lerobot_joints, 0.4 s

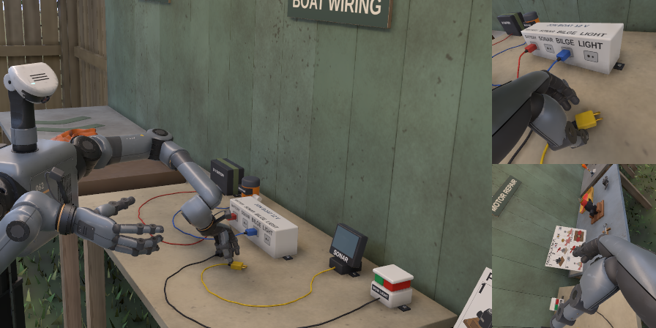R joints -4 46 36 133 -110 60 -76, 492 -256 383, 60 80 -1, 75 -57 -33, 96, tips 17 -13 122, 29 106 123, 6 107 125, -18 107 121. L joints 54 78 -65 111 -135 92 -28, 526 342 43, 41 0 -91, 8 -100 3, 44, tips 17 -17 123, 26 -77 124, 6 -77 124, -13 -40 66. Torso joints 775. Base. Camera 991 -1384 858, -23 93 -28, 97 25 3
{"right_j1.pos": -3.6, "right_j2.pos": 46.3, "right_j3.pos": 36.2, "right_j4.pos": 132.9, "right_j5.pos": -109.8, "right_j6.pos": 60.0, "right_j7.pos": -76.3, "right_grip.pos": 100, "right_thumb_x.pos": 16.8, "right_thumb_y.pos": -12.7, "right_thumb_z.pos": 121.9, "right_index_x.pos": 29.1, "right_index_y.pos": 106.0, "right_index_z.pos": 123.5, "right_middle_x.pos": 5.6, "right_middle_y.pos": 107.0, "right_middle_z.pos": 124.6, "right_ring_x.pos": -18.0, "right_ring_y.pos": 106.8, "right_ring_z.pos": 121.1, "left_j1.pos": 53.5, "left_j2.pos": 78.2, "left_j3.pos": -65.4, "left_j4.pos": 110.9, "left_j5.pos": -134.9, "left_j6.pos": 92.2, "left_j7.pos": -28.4, "left_grip.pos": 46, "left_thumb_x.pos": 16.7, "left_thumb_y.pos": -16.7, "left_thumb_z.pos": 123.2, "left_index_x.pos": 26.3, "left_index_y.pos": -77.1, "left_index_z.pos": 124.4, "left_middle_x.pos": 5.6, "left_middle_y.pos": -77.1, "left_middle_z.pos": 124.4, "left_ring_x.pos": -13.1, "left_ring_y.pos": -40.0, "left_ring_z.pos": 66.4, "t1.pos": 774.7, "forward.pos": 0.0, "left.pos": 0.0, "turn_left.pos": 0.0}

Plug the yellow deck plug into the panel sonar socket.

{"right_j1.pos": -3.6, "right_j2.pos": 46.3, "right_j3.pos": 36.3, "right_j4.pos": 132.9, "right_j5.pos": -109.7, "right_j6.pos": 60.1, "right_j7.pos": -76.3, "right_grip.pos": 100, "right_thumb_x.pos": 16.8, "right_thumb_y.pos": -12.7, "right_thumb_z.pos": 121.9, "right_index_x.pos": 29.1, "right_index_y.pos": 105.9, "right_index_z.pos": 123.5, "right_middle_x.pos": 5.6, "right_middle_y.pos": 107.0, "right_middle_z.pos": 124.6, "right_ring_x.pos": -18.0, "right_ring_y.pos": 106.8, "right_ring_z.pos": 121.1, "left_j1.pos": 54.7, "left_j2.pos": 73.5, "left_j3.pos": -66.2, "left_j4.pos": 100.5, "left_j5.pos": -128.3, "left_j6.pos": 93.9, "left_j7.pos": -39.3, "left_grip.pos": 35, "left_thumb_x.pos": 16.7, "left_thumb_y.pos": -21.8, "left_thumb_z.pos": 123.2, "left_index_x.pos": 26.0, "left_index_y.pos": -70.3, "left_index_z.pos": 124.4, "left_middle_x.pos": 5.6, "left_middle_y.pos": -70.6, "left_middle_z.pos": 124.3, "left_ring_x.pos": -13.2, "left_ring_y.pos": -40.2, "left_ring_z.pos": 66.1, "t1.pos": 774.7, "forward.pos": -0.1, "left.pos": 0.0, "turn_left.pos": 0.0}
